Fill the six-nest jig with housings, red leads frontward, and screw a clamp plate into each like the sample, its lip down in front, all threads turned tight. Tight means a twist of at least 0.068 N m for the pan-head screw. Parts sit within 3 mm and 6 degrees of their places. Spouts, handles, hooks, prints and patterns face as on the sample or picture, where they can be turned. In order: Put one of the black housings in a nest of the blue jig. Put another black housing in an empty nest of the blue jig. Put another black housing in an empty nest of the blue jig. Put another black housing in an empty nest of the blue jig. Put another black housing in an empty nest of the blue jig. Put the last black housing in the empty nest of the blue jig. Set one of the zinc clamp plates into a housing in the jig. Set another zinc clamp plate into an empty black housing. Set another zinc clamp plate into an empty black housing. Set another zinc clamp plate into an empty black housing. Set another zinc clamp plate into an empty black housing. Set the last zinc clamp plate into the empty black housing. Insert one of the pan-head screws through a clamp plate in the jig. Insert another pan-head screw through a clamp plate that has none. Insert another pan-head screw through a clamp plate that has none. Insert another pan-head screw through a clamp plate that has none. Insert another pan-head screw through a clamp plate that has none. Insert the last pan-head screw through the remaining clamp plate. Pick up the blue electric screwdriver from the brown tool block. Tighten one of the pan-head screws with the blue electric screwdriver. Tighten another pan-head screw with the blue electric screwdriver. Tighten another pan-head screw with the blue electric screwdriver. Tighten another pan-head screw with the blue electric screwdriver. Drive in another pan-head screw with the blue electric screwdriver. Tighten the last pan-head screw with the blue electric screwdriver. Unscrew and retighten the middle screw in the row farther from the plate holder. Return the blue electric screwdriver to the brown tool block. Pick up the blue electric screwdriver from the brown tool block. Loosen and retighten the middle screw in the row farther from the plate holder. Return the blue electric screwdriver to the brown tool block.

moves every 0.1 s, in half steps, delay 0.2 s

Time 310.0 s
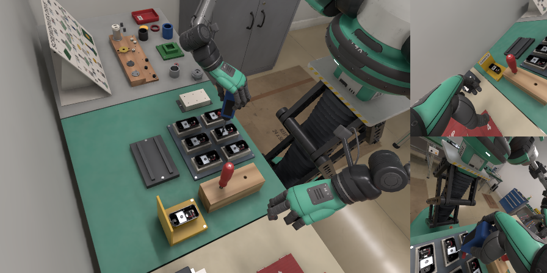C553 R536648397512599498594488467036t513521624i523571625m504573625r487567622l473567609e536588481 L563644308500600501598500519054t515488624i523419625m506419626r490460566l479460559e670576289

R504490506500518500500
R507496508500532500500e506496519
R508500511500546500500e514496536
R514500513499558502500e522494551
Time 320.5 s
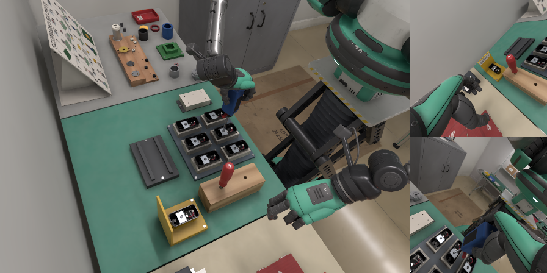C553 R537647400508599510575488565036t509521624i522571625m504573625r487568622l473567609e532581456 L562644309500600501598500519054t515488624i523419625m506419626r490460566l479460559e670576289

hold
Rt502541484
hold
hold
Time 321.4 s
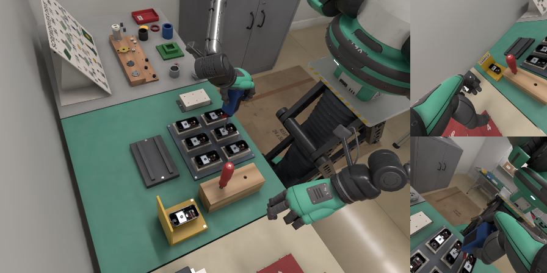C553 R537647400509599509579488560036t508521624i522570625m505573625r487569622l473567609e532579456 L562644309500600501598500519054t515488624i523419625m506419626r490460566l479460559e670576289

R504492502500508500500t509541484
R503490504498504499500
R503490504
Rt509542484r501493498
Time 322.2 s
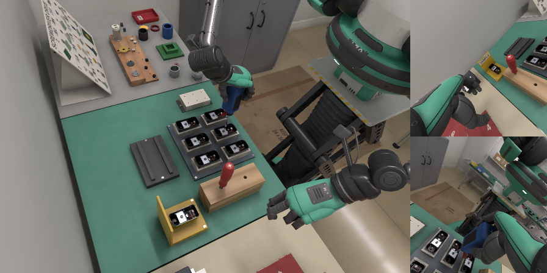C553 R537645400510599508586487549036t510521624i523569625m505573625r487568622l473567609e532578460 L562644309500600501598500519054t515488624i523419625m506419626r490460566l479460559e670576289

R507500504499530502500t508542483i497479493e499502502
R508500506497546501500e499504520
R503498504500560500500e503508535
R505500504500570500500
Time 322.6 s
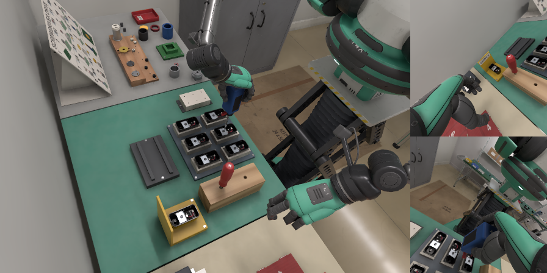C553 R537645400510599507592488538036t510521624i523570625m505573625r487568622l473567609e532578462 L562644309500600501598500519054t515488624i523419625m506419626r490460566l479460559e670576289

R507500504500574500500e509506554
R506500505498574499500e513504560
R504498506498574499500t508542483i498478493r501495499e516502559
R508500506500574500500
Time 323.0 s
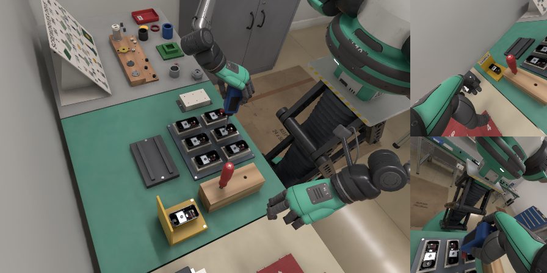C553 R538645400512599502599488490036t512521624i522570625m505573625r487567622l473567609e534578475 L562644309500600501598500519054t515488624i523419625m506419626r490460566l479460559e670576289

R509498504499574502500
R507498504500572500500
R507500504500564500500e524494543
R508500502500554500500t503542483i499476492r501497499
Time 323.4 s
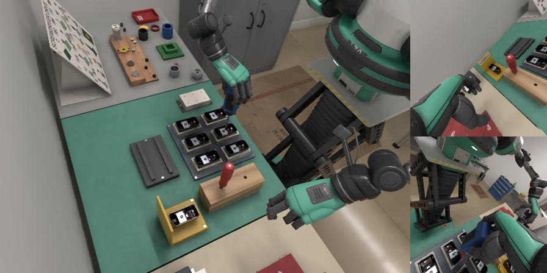C553 R539645400511599495579488439036t514521624i521571625m504572625r487566622l473567609e540578492 L562644309500600501598500519054t515488624i523419625m506419626r490460566l479460559e670576289

R505498503498538499500
R505500504498524499500
hold
hold
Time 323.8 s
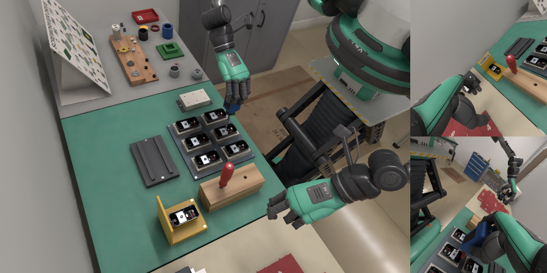C553 R539645400509599491549488413036t514521624i521571625m504572625r487566622l473567609e546577502 L562644309500600501598500519054t515488624i523419625m506419626r490460566l479460559e670576289

hold
hold
hold
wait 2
Rt503542483r501496499
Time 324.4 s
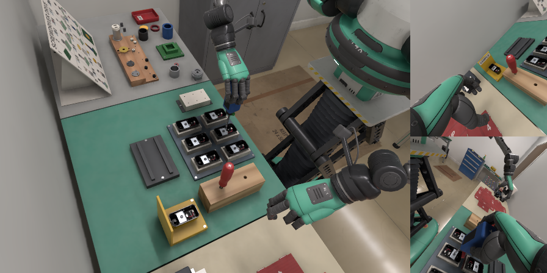C553 R539645400509599490545487411036t514521624i521571625m504572625r487566622l473567609e547577504 L562644309500600501598500519054t515488624i523419625m506419626r490460566l479460559e670576289

hold
hold
R501500503
R496500503
R497500501502502501500
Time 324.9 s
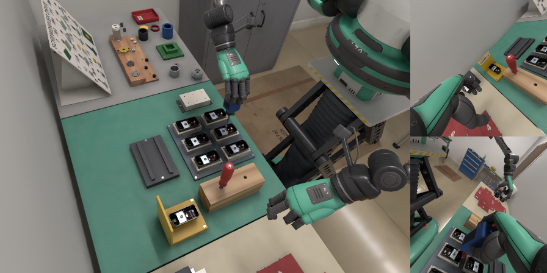C553 R539645400509599490545487411036t513521624i521571625m504572625r486566622l473567609e547577504 L562644309500600501598500519054t515488624i523419625m506419626r490460566l479460559e670576289

R500502500
R505504504499498502500t502542483
R505504503499496502500
R504504502500496500500
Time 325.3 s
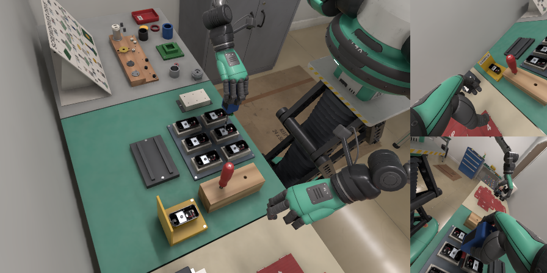C553 R538646400508599491544488411036t513521624i521571625m504572625r486566622l473567609e546577503 L562644309500600501598500519054t515488624i523419625m506419626r490460566l479460559e670576289

R501502503500496500500
R501502503500496500500
R504502502500496500500
R504504500502494501500
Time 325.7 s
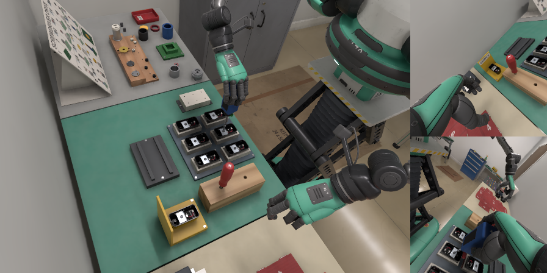C553 R538646400508599491547488413036t511521624i521571625m504573625r486567622l473567609e546578503 L562644309500600501598500519054t515488624i523419625m506419626r490460566l479460559e670576289

hold
R504498500500502500500 L504500502
R504498502
hold
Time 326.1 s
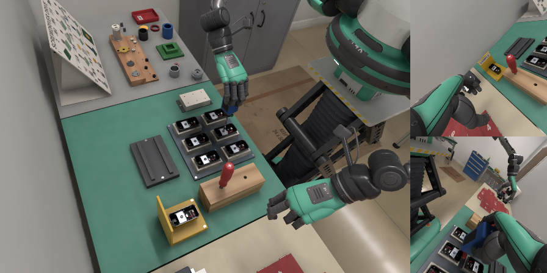C553 R538647400509599492549488414036t511521624i521571625m504573625r486567622l473567609e545578502 L562644309500600501598500519054t515488624i523419625m506419626r490460566l479460559e670576289

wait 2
Rt506542483r502494498
R505500504499498502500
R504500506499484502500
R501498503500470500500
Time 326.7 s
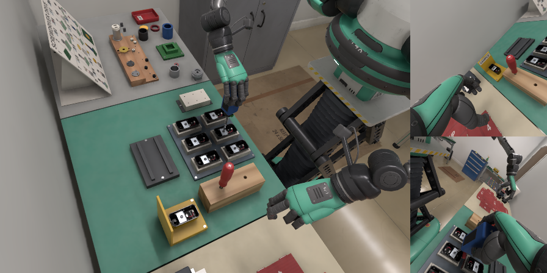C553 R538647400509599491548488413036t511521624i521571625m504573625r486567622l473567609e545578502 L562643309500600501598500519054t515488624i523419625m506419626r490460566l479460559e670576289

R502498501500464500500
R500498500500464500500
R502498501500462500500
R503498499502462501500
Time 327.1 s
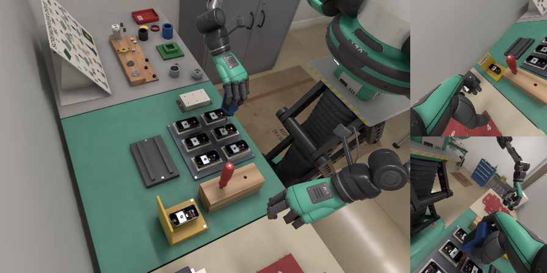C553 R538647400510599492563488423036t512521624i521571625m504573625r487567622l473567609e543579498 L562643309500600501598500519054t515488624i523419625m506419626r490460566l479460559e670576289

R503498499502462501500e469500436
R502500501500464500500
R502498501500464500500
R501498503500462500500
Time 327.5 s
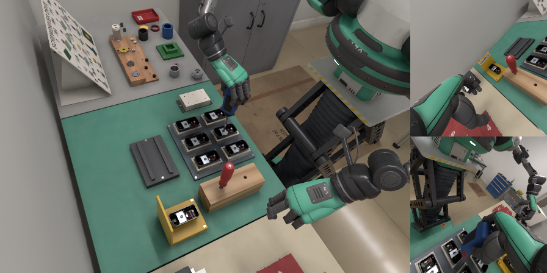C553 R538647400512599496582488444036t512521624i521571625m504573625r487567622l473567609e539579490 L562643309500600501598500519054t515488624i523419625m506419626r490460566l479460559e670576289

R503498499502462501500
R503498499502464501500
R500498500500464500500e484500437
R500500500500462500500
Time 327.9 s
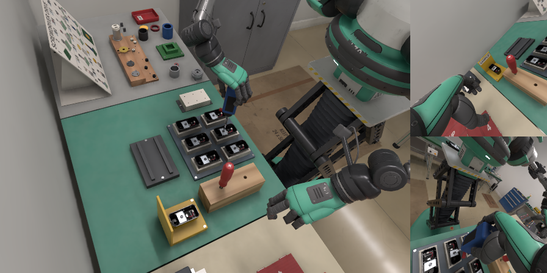C553 R538646400513599499594488469036t512521624i521571625m504573625r487567622l473567609e535580482 L562643309500600501598500519054t515488624i523419625m506419626r490460566l479460559e670576289

R504500500501462503500
R504502500502464501500
R502500501500464500500
R502498501500462500500
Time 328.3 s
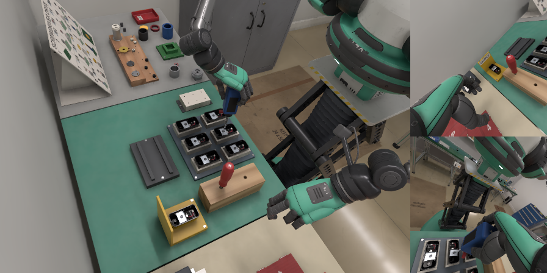C553 R537646400512599503599488496036t512521624i521571625m504573625r487567622l473567609e533579473 L562644309500600501598500519054t515488624i523419625m506419626r490460566l479460559e670575289

R502498501500462500500i500477493r501495499e494500444
R504498497502464501500
R506500501501464503500
R504498502499462502500
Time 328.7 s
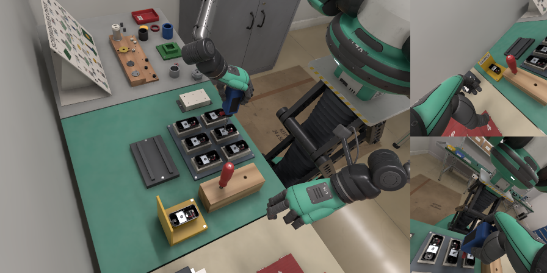C553 R537646400511599506596488524036t512521624i522571625m504573625r487567622l473567609e532579465 L562643309500600501598500519054t515488624i523419625m506419626r490460566l479460559e670576289

R502500501500462500500
R502498501500464500500e501500447
R504498500500464500500
R504498497502464501500
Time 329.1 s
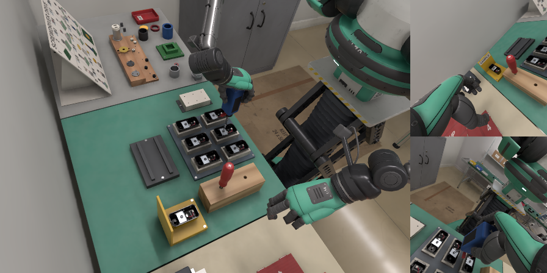C553 R537646399509599509586488549036t511521624i524570625m505573625r487567622l473567609e532579458 L562643309500600501598500519054t515488624i523419625m506419626r490460566l479460559e670576289

R505500498502476501500t506542483i497478493m499485495
hold
hold
R503500504
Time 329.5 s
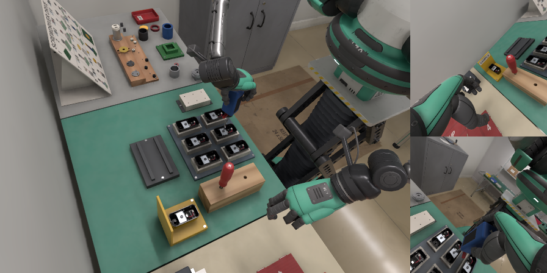C553 R537646399506599511572488568036t512521624i523570625m505573625r487567622l473567609e532578453 L562644309500600501598500519054t515488624i523419625m506419626r490460566l479460559e670576289

hold
hold
hold
hold
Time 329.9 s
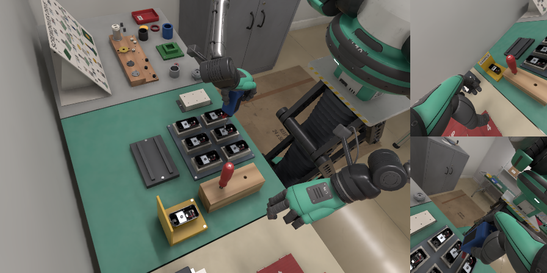C553 R537646399506599511572488568036t512521624i522571625m504573625r486567622l473567609e532578453 L562643309500600501598500519054t515488624i523419625m506419626r490460566l479460559e670576289

R504498502500504500500
R504496502500510500500
R502496505498522499500
R504498506498534499500e499502506
R506498505499550502500
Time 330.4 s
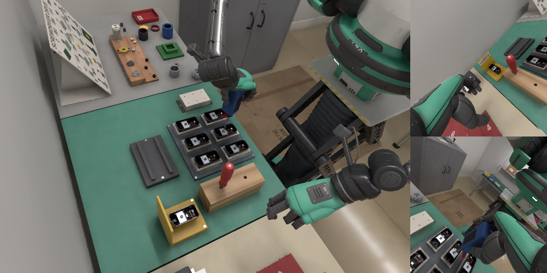C553 R537646399507599511576488564036t512521624i522571625m504573625r486567622l473567609e532578453 L562643309500600501598500519054t515488624i523419625m506419626r490460566l479460559e670576289

R506498505499564502500
R504498506498572499500
R504498506498574499500e504510551
R506498505500574500500
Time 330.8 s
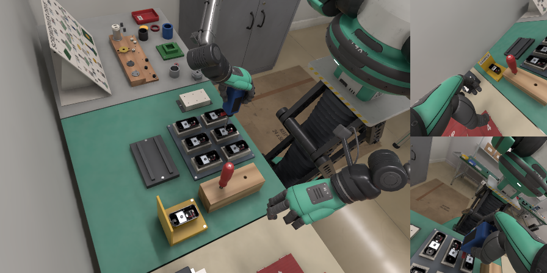C553 R538646399510599507595488530036t512521624i522571625m504573625r486567622l473567609e532578462 L562643309500600501598500519054t515488624i523419625m506419626r490460566l479460559e670576289

R509498504499572502500
R508500506497572501500e515502561
R505500507498574499500e519498561
R505498504500574500500e521500557
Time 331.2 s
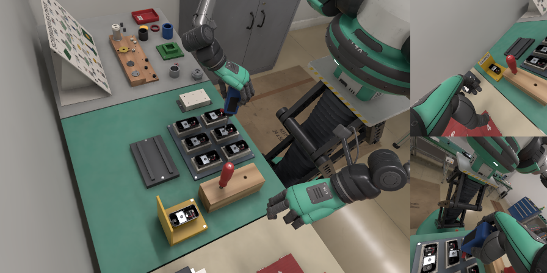C553 R538646399511599501597489476036t512521624i522571625m504573625r486567622l473567609e534579477 L562643309500600501598500519054t515488624i523419625m506419626r490460566l479460559e670576289

R508498506499572502500
R507500508497564501500
R506496505497552501500
R505498503500536500500
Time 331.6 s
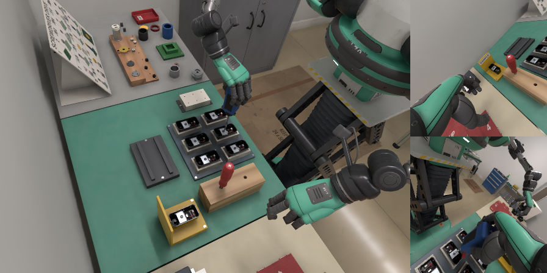C553 R539646400510599495571489430036t512521624i522571625m504573625r486567622l473567609e540579494 L562644309500600501598500519054t515488624i523419625m506419626r490460566l479460559e670576289

R505500503500522500500e499494497
R504500500500510500500
hold
hold
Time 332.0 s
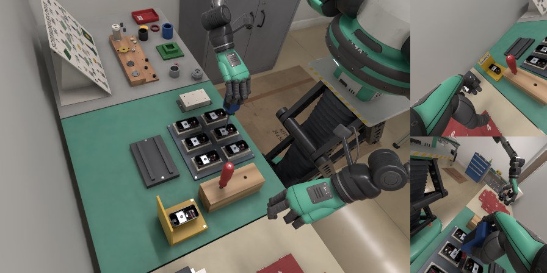C553 R539645400508599492552489415036t512521624i522571625m504573625r486567622l473567609e545578502 L562643309500600501598500519054t515488624i523419625m506419626r490460566l479460559e670576289

R503500504
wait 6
R502498501
R498500499
R498502499
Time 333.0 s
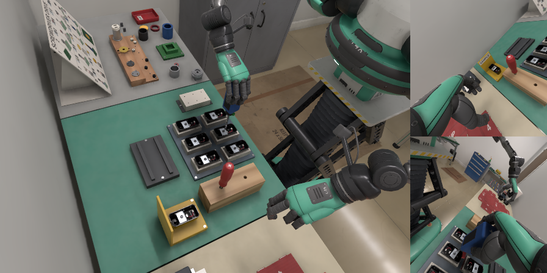C553 R539645400508599492552489415036t512521624i522571625m504573625r486567622l473567609e545578502 L562643309500600501598500519054t515488624i523419625m506419626r490460566l479460559e670576289

R502504501
R504504502
hold
R503502504
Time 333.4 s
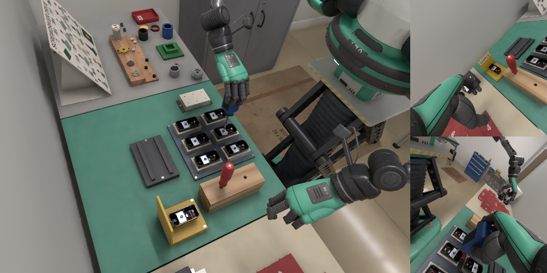C553 R539646400508599492551489415036t512521624i522571625m504573625r486567622l473567609e545578501 L562643309500600501598500519054t515488624i523419625m506419626r490460566l479460559e670576289

R503502504500498500500
R504502502500496500500
R502500501500496500500
R502500501500496500500
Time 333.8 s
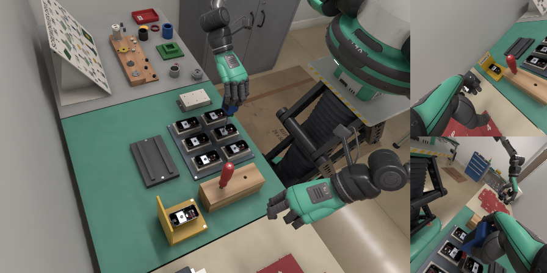C553 R538647400508599492552489415036t512521624i522571625m504573625r486567622l473567609e545578501 L562643309500600501598500519054t515488624i523419625m506419626r490460566l479460559e670576289

R503500504500496500500
R506502505499494502500
hold
R504498502500500500500 L504500502
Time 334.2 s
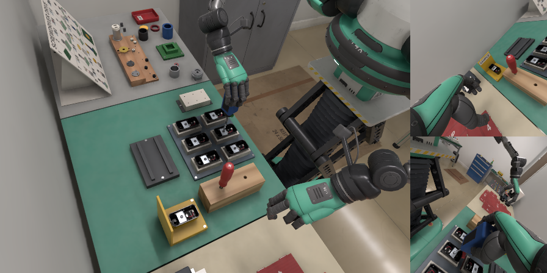C553 R538647400509599492555489417036t512521624i522571625m504573625r486567622l473567609e544578500 L562643309500600501598500519054t515488624i523419625m506419626r490460566l479460559e670576289

R502498501500500500500
hold
hold
hold
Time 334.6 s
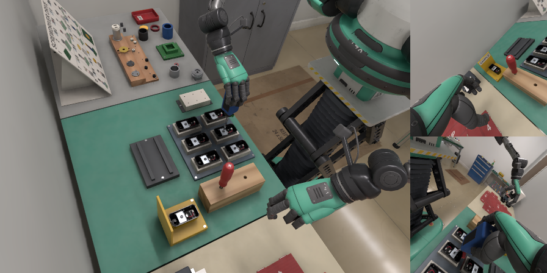C553 R539647400509599492556488418036t512521624i522571625m504573625r486567622l473567609e544578500 L562643309500600501598500519054t515488624i523419625m506419626r490460566l479460559e670576289

hold
R504500502500498500500
R503500504500492500500
R501500503500488500500
R502500501500484500500
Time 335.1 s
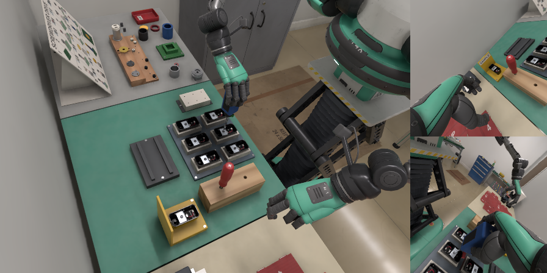C553 R539647400509599492557488419036t512521624i522571625m504573625r486567622l473567609e544578500 L562643309500600501598500519054t515488624i523419625m506419626r490460566l479460559e670576289

R504500497502482501500
R504500500502482501500
R503500504500480500500
R503500504500478500500
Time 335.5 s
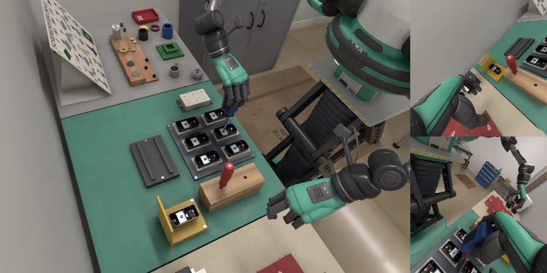C553 R538647400510599494567489426036t512521624i522571625m504573625r486567622l473567609e542579497 L562643309500600501598500519054t515488624i523419625m506419626r490460566l479460559e670576289

R501500503500474500500
R501500503500468500500t502542483i499476492m501486496r501498499
R504500502500462500500t499542483m501487496r501500500e474502443
R502500501500460500500
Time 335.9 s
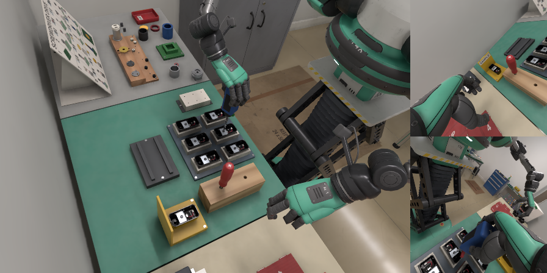C553 R538647400511599495578489439036t517521624i522572626m503572625r486564621l473567609e540580493 L562643309500600501598500519054t515488624i523419625m506419626r490460566l479460559e670576289

R501500503500464500500
R505500504499478502500
Rt497541483
hold
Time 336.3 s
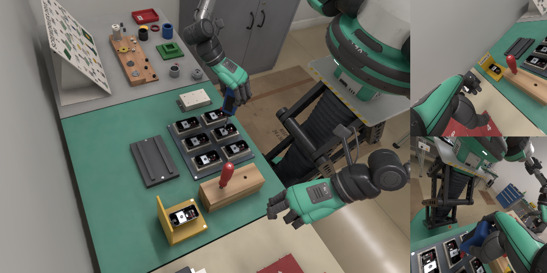C553 R538647400512599498591488461036t517521624i522572626m504572625r487565622l473567609e537580485 L562643309500600501598500519054t515488624i523419625m506419626r490460566l479460559e670576289

hold
R502500501500482500500t496541483r501499499
R500500500500466500500
R500500500500460500500r501497499
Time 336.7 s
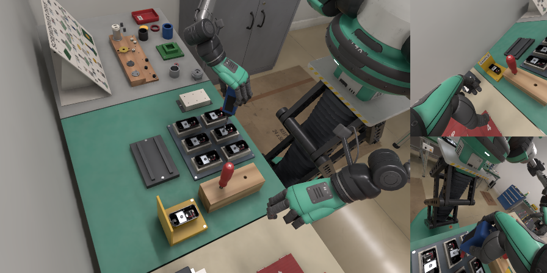C553 R538647400511599498592489463036t516521624i523572626m504572625r487565622l473567609e536580485 L562643309500600501598500519054t515488624i523419625m506419626r490460566l479460559e670576289

R501498498502460501500e483500434
R501498498502460501500
R500500500500462500500t497541483r502495499
R502500501500462500500
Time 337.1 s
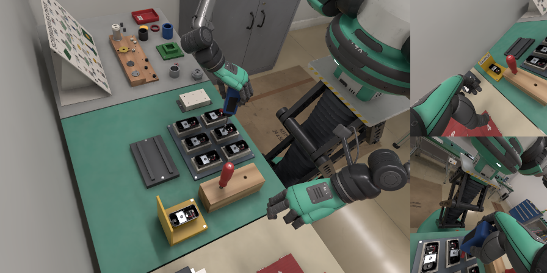C553 R538647400512599502599489490036t514521624i523572626m504573625r487566622l473567609e534580477 L562643309500600501598500519054t515488624i523419625m506419626r490460566l479460559e670576289

R501500503500460500500
R500500500500460500500r501496499e494500439
R500500500500462500500
R502500501499462502500
